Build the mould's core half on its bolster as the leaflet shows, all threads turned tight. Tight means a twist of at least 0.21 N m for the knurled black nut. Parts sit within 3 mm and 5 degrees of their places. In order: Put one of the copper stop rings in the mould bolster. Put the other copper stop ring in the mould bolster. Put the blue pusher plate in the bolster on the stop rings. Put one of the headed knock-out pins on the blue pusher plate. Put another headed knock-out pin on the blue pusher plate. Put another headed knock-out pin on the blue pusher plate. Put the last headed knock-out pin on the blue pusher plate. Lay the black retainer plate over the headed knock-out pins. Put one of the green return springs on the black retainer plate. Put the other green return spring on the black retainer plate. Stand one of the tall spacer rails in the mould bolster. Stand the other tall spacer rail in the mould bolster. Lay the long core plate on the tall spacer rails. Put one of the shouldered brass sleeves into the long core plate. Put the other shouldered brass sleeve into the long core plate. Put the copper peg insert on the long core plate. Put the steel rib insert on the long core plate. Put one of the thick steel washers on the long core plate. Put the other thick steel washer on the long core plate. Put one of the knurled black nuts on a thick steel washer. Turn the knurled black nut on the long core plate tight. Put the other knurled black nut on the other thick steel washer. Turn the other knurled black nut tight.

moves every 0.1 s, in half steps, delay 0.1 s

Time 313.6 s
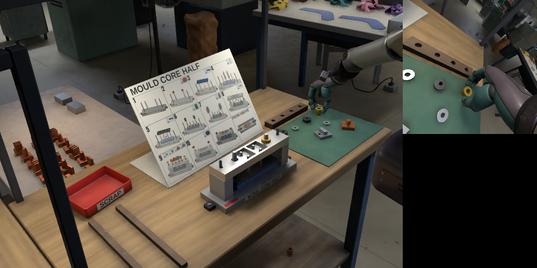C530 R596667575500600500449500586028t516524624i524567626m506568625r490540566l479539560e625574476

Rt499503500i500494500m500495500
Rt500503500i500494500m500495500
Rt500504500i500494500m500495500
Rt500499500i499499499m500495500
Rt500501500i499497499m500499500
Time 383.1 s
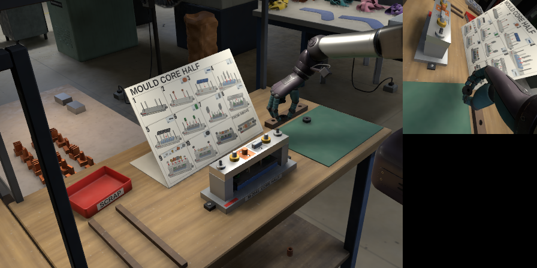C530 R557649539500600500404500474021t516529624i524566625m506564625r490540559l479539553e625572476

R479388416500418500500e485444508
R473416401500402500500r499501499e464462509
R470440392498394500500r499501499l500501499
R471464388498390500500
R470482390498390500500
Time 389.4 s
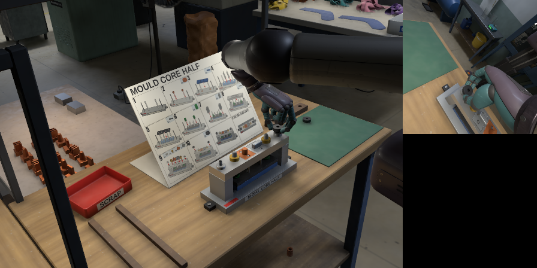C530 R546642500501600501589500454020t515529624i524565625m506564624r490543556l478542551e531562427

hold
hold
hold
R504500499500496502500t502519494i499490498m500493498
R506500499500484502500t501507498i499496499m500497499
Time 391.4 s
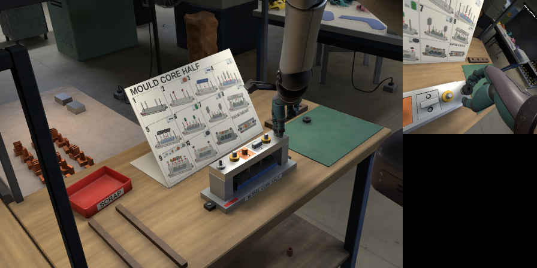C530 R547643500502600500493500600034t515523624i523571626m507571625r490541565l479539559e555511436

R496496499499410504500e679476627
R500498498499406504500
R504498501500408502500
R504498499500414502500
R504500499498420502500
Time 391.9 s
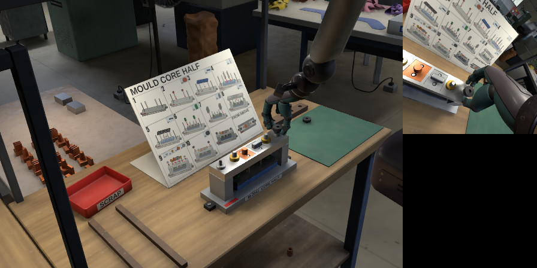C530 R546642500501600501431500573034t515523624i524572626m507571625r490541566l479539559e594509459

R504502499498424500500
R507500505500426500500e738650557
R509498507500424500500e707674536
R507498505500420502500
R504498501498404502500
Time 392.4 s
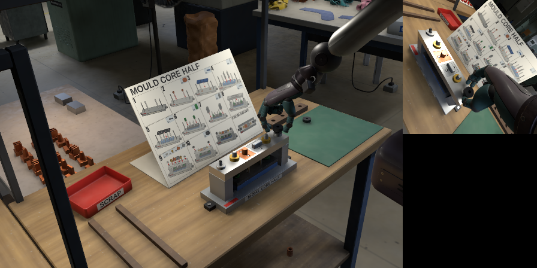C530 R546642500501600501402501522034t515523624i524572626m507571625r490541566l479539559e639538470

R500498498498386502500
R501498496498374502500
R499500494498370500500
R499500494500370500500
R499500494500380500500e382530528
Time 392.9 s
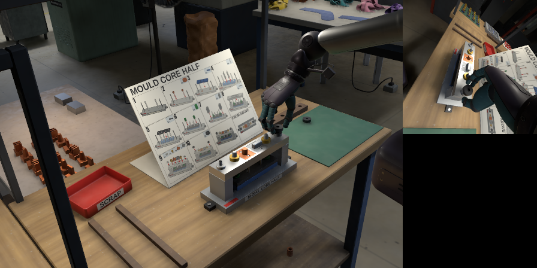C530 R547642501500600501421501439034t515523624i524572626m507571625r490541566l479539559e634563475

R499498494498418500500
R499498496
R499498496500488498500
R500500498
R500500498
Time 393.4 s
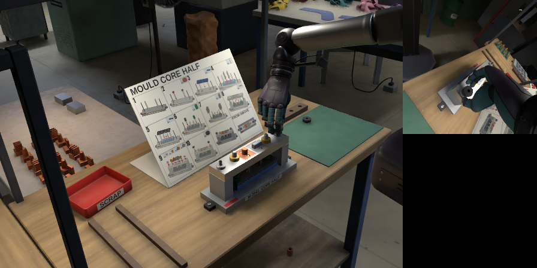C530 R546641500499600500456500410034t515523624i524572626m507571625r490541566l479539559e623565477

Rt500504501i500494500m500495500
R500500498500502498500
R500498498500504498500t500504500i500493500m500495500
R500498498500506500500t500506500i500493500m500495500
R500498498500508500500t500501500i500493500m500495500
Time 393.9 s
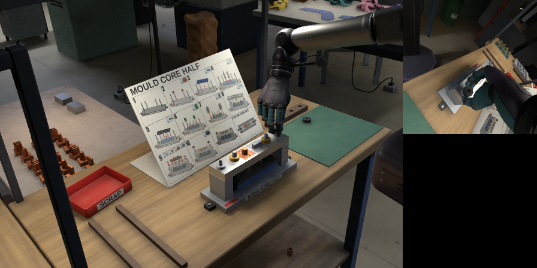C530 R546642500501600500455500411026t515526625i524566626m507566626r490541566l479539559e623564477

R500498498500512500500t500502499i500497499m500499499
R500500498500526500500t501519494i498490496m499492496r500500499l500500499
R502500498502560500500t504536486i497483493m499485493r500500497l500500497e560494489
R502498498502594500500t506545478i496478490m499480490l501500497
R500498498502618502500t506543479m499481491r500500497
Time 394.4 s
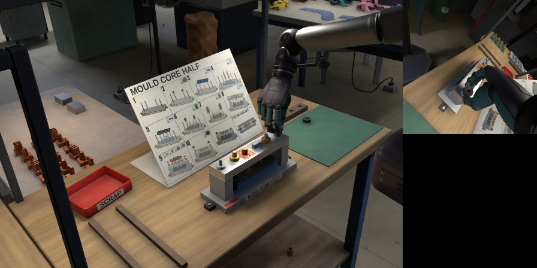C530 R546642500501600501435501424021t515528624i524563625m506564625r490541564l479539558e633563475

R500498500502624502500t505539482i497479492m499481492r500500497l501501497e587446471
R500498500502624502500t505540480i498478491m498481491
R498498500500618502500t505538482i498479492r500500497
R500500498500604502500t506542479i496478491m498479490r500500497l500500498
R498500498500590502500l500500498
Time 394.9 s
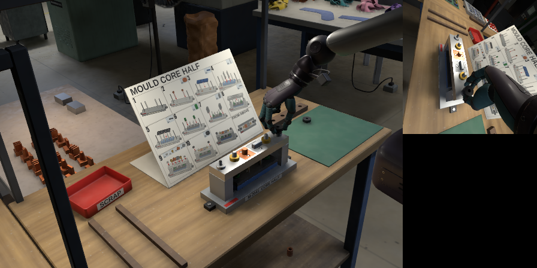C530 R546642500501600500400501506019t514529624i526562625m505564625r490541560l479540554e641541470

R499500496500580502500r500501497
R500500498502576502500l500501499e277342452
R502498502502576500500i493484493m503478489l500501499
R501496504502578498500
R503496505502580498500t505539480m501476489r499501499l500501499
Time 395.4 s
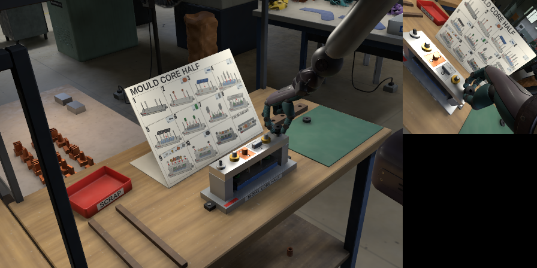C530 R546642499500600499421500562016t515531624i526557624m509567625r490541557l479541552e598510461

R505496507502588498500
R509498509502594498500
R511498508503594496500
R514498504501590496500
R516498500501584496500
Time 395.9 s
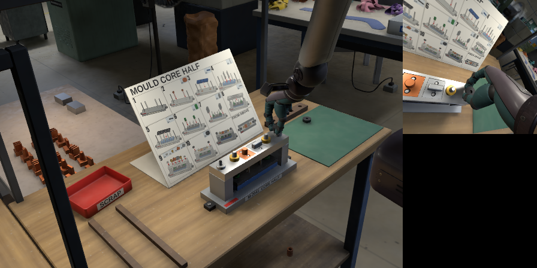C530 R545642500500600500476500597014t520532623i523558624m511565625r490542556l478541551e557510438

R514500498500582498500
R513498496500582498500e339648311
R509498495500584500500t495537481m494478488r500501500e371676326
R509496493500592498500e410688363
R509496493498606498500t492535481e445682413
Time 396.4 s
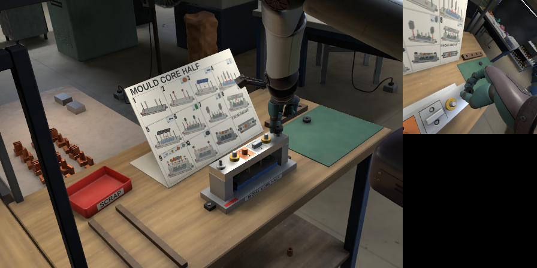C530 R545642501499600500539500592012t525534623i523558625m511563625r490543556l478541551e527538404

R507498491498618498500e472650469
R507498491498626498500
R508498489498628498500t492535482i498484493
R508498489496628497500
R506498487496628499500
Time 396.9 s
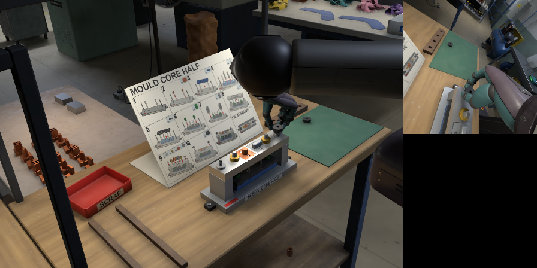C530 R546642502499600502596500527012t522534623i524557624m511564625r490543556l478541551e524561409

R506498487494628499500i497488495m494476487
R504498484494610501500
R500498484494568501500t495535481i497490495m495475486
hold
Rt493533482
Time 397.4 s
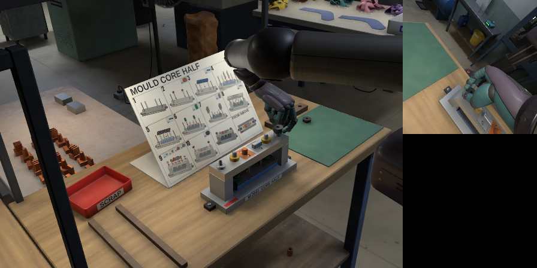C530 R547642502501600502587501452009t521536623i523555623m505564625r490543556l478541551e531562428

Rt500534481i497486493m500479490e500512500
hold
hold
R494498485496500501500t496531483
R500498498500500500500t493527485i496485493
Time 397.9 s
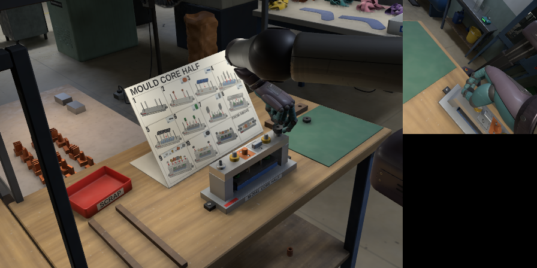C530 R547642502501600502587500450003t527541621i524555623m507563625r490543556l478541551e531563428

R500498500t492530484i495481492m498476489
Rt495531482i496483493m498477489
Rt497524486i496483493
Rt497523486i494480491m495478488
Rm494478489
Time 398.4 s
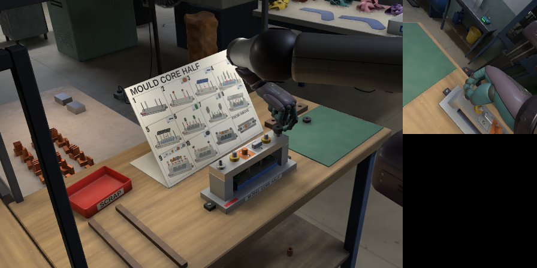C530 R548642502501600503586500450000t524550618i528555625m511560625r490543556l478541551e531563428

R489500492498496502500t497519489i492482492m494480490
R486500486496490501500t495502498i498494497m498491495r500499502l501499503
R483502481494468501500t493479505i502509501m499505499r500498507l501498507
R482502483494430501500t492470505i504516501m498511499r500498508l500498505
R484502483494394501500t491469506i502515501m498512500l500499503
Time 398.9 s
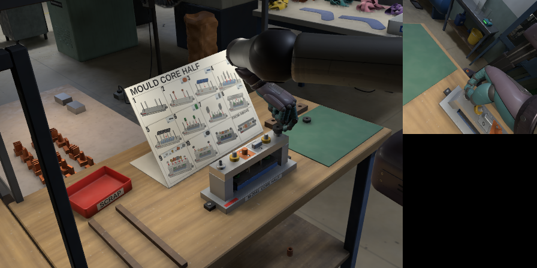C530 R548641502501600503591500459000t525548618i522561626m508562625r490541560l479540555e529563424

R489504482494376499500t487470505i501509500m498510500r500499503l500500502e464492379
R498506486496370497500t489481502m499503501r500500502
R503502494498368498500t497497501
R505504497498370498500t501504500i500499500r500500501l500500502
R505504495499372496500t503507500
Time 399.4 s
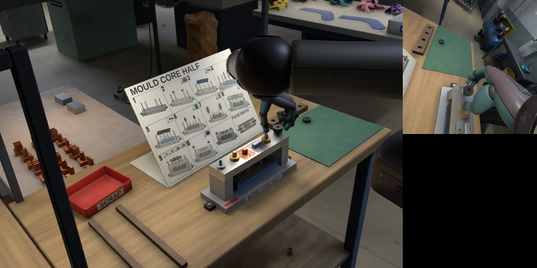C530 R545641501499600501587501549042t512515624i524573626m506572626r490541565l478539558e523555401

R505506493501378496500t502505500
R505506493501390496500i500499499l501500500
R507506493500404498500
R505504495498410498500
R499498496500412500500
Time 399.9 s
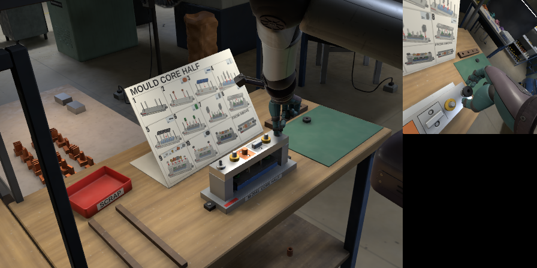C530 R547643500501600500522500598035t515522624i524571625m506572626r490540566l479539559e538521420

R494494499502412502500e671408664
R492494499502410502500
R494496497500406502500
R497498495498404502500
R498500498498408502500
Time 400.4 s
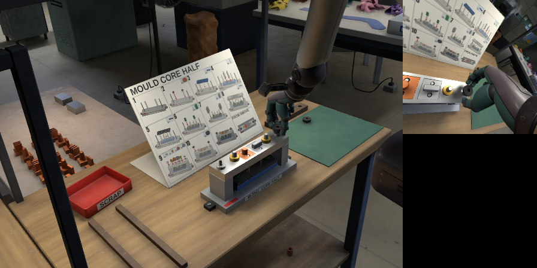C530 R546642500502600501456500590035t515522624i524571625m506572626r490540566l479539559e575508450

R500500498497416504500
R503500496498424502500
R502502498498428502500
R502500500500430502500e733634564
R503498507500432502500
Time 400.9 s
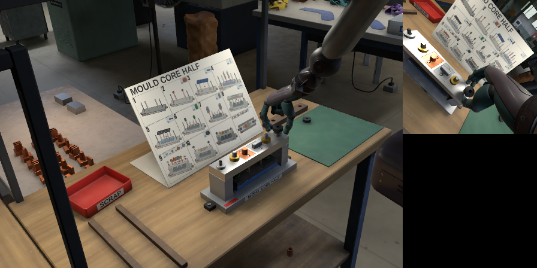C530 R545643499501600500412501547035t515522624i524571625m506572626r490540566l479539559e620520467

R503494505500430502500
R504494503500422502500
R502496500500404502500
R500498498498388502500
R500500498498376502500
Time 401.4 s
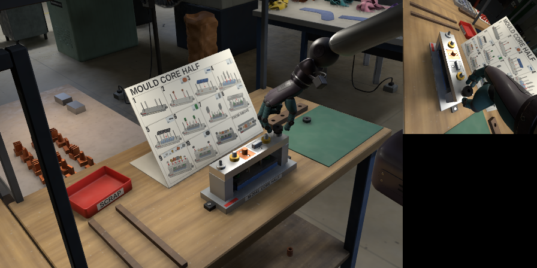C530 R546642501501600501401501488035t515522624i524571625m506572626r490540566l479539559e644556471

R501500496498372500500
R499500494500370500500
R497498493500386500500e387520525
R499498496500426500500
hold
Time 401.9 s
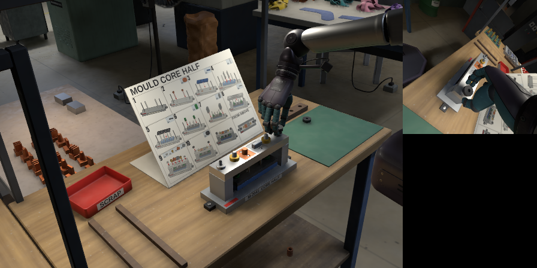C530 R546642500499600501449500414035t515522624i524571625m506572626r490540566l479539559e625566477

hold
hold
R500498498500500498500
hold
Rt500504500i500496500m500494499
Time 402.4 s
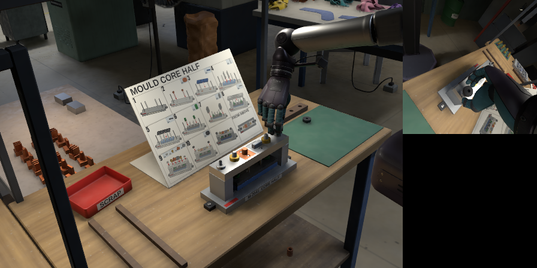C530 R546642500500600500456500410035t515522624i524571625m506572626r490540566l479539559e623566477

R500500498500504500500
Rt500504500i500496500
R501500496500506500500t500504500i500496500m500496500
R501498496500508500500t500504500i500496500m501496500
R500498498500514500500t500499500i500496500
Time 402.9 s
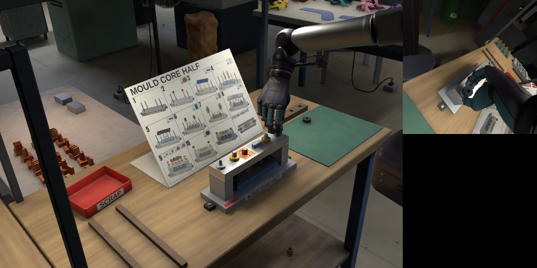C530 R546642500500600500454500411025t515526624i524566625m506565625r490540566l479539559e624565477

R500498498500532500500t501504499i500499500m500499500
R502500498500568500500t503522493i499492497m499492496r500500498l500500499e565494488
R502500498500600500500t505537485i497484494m499484492r500500497l500500497
R502498498500620500500t507543479i497480492m499481490
R501496496502624500500t507541480r500500497e585442471
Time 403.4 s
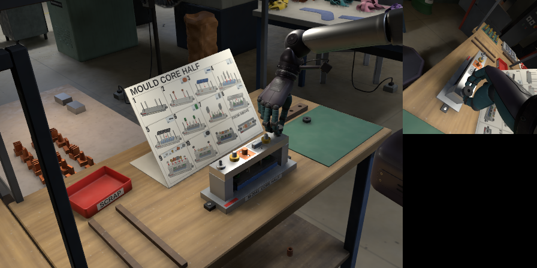C530 R546642501501600500420501440020t513529623i524564625m506563624r490540564l479539558e638562474

R501496496502620502500i497479492m499481491r500500497l501501498
R499498496502614502500l501501498
R499498496502598502500t509540480r500500497l501501498
R499500494500584502500l500500498
R497500491500572502500t510540480r500501497l500500498
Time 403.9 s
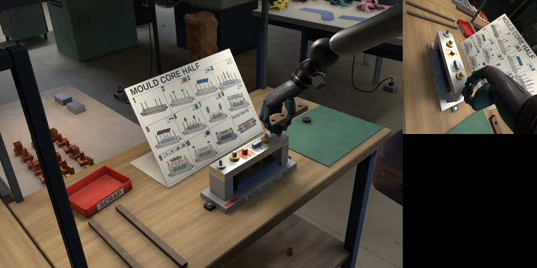C530 R546642501501600500402501520019t512529623i524563625m507563624r490540560l479540554e636535470

R499500492500570500500e280338456
R499498494500570500500r500501498l500501498e261372437
R499498496502574498500
R498498498502574498500
R498498498502580498500t512540480m499480490r499501499l500501499
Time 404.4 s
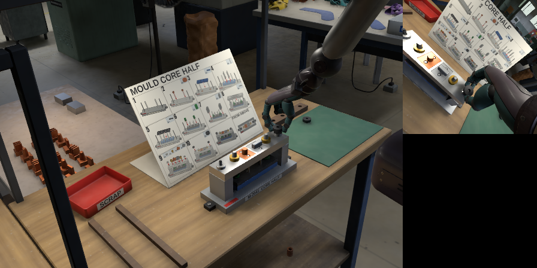C530 R546642500500600499427501568019t511530623i524563625m507564624r490541557l478541552e590509458

R500498498502588498500
R501498496502594498500
R499500496502594498500m496480490r500501499
R499500494502592498500
R499500496500590498500
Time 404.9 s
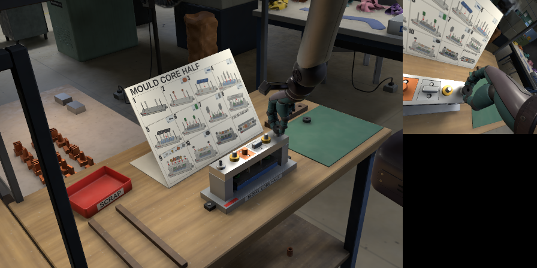C530 R547642500500600499486501599019t516529624i525564625m506562624r490542556l478542551e552512433

R496500497500590498500t507540480i496477491m500484492r500501500e331648306
R494498499502592500500
R494496499502600498500t504540480i496476490m502487494e404690358
R494498501502612498500
R494498501502622498500
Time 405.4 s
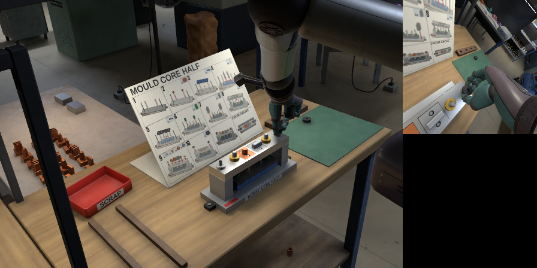C530 R547642500500600499555501584018t518529624i524565625m505560624r490543556l478542551e525546401

R496498501502626498500
R496498501502628498500t504541480i497477491m499484492
R497498504500628498500
R499498504500628500500e528530622
R502498502500628500500
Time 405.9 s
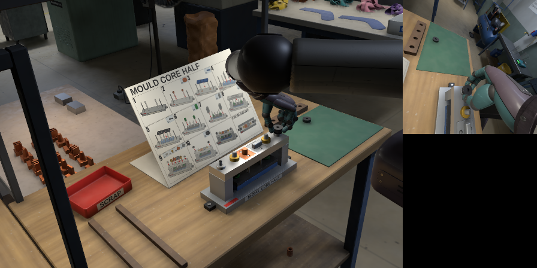C530 R546642500500600501600500503019t515530624i525564625m506562624r490543556l478542551e526561416

R502498502500600500500
R502498500498558500500
R504498501
hold
hold
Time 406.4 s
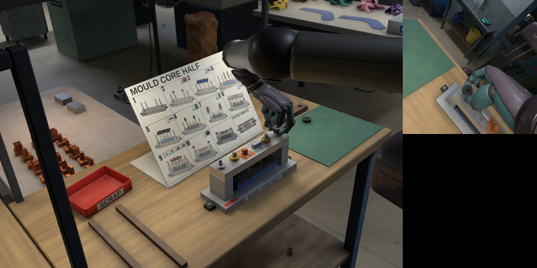C530 R546642500501600500587499451019t514530624i525564625m506562624r490543556l478542551e531562428

R502498498
hold
hold
hold
R504498501500494500500t506533486i496482493m499486493
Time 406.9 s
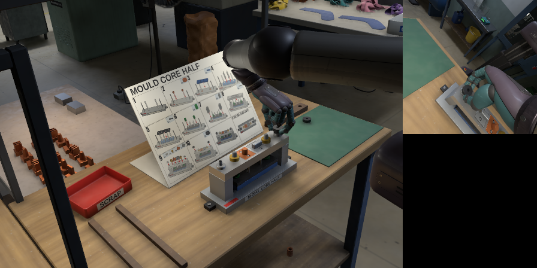C530 R546642500501600500587500451019t514530624i525564625m506562624r490543556l478542551e531562428

R506498501500482500500t502513496i498493498m500494498
R506498501500448500500t500499500i500501500m500501500
R504498501500410500500t500497500i501503500m501503500
R504498501500382500500t500496500i501505500m500505500e464488389
R502498500500372500500t500494500i500508500m500508500r500500503l500500502
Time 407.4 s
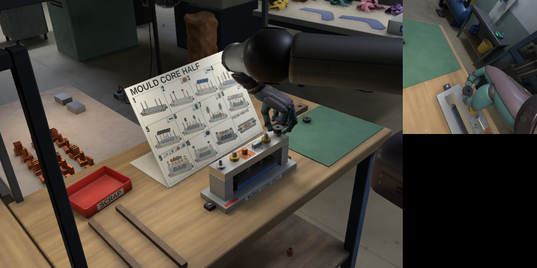C530 R546642500500600500600500494026t515526624i525567625m506565625r490543556l478542551e526560416

R502498500500370498500t500495500i499505500m500508500r500497506l501498505
R500496498500370498500t501497500i499502500m500505500r500499504l501497505e489448411
R501498496500370498500t501500500m500501500r500498506l501498505
R503498496500374500500r500499505l500500503
R505500497502384500500r500498503l500500503
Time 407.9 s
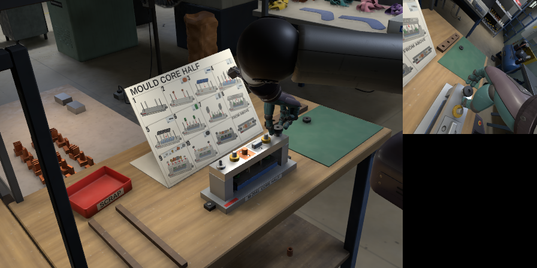C530 R546642500500600499560501580035t515522624i524572625m506572625r490540564l479540557e525545401

R506500499502396500500r500500502
R504500499502404500500
R500496500502408500500e655362676
R496492501502408502500
R492492499499406504500
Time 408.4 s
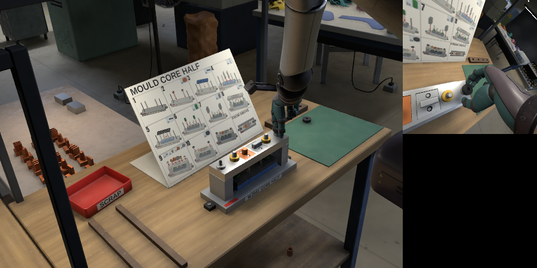C530 R547643500502600500489501599035t515522624i524572625m506572625r490540566l478539559e551513433

R494492499499406504500
R496494499499406504500
R500494500499414504500
R502494502499424504500
R504498501498432502500
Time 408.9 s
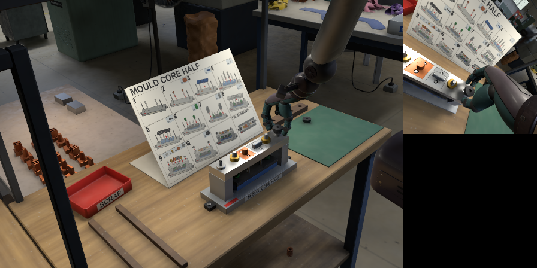C530 R546642499501600500429501571035t515522624i524572625m506572625r490540566l478539559e590509457

R504500501498438502500
R504500501498440502500
R505498507500442502500e725646551
R507494509502442502500
R507494509500440502500
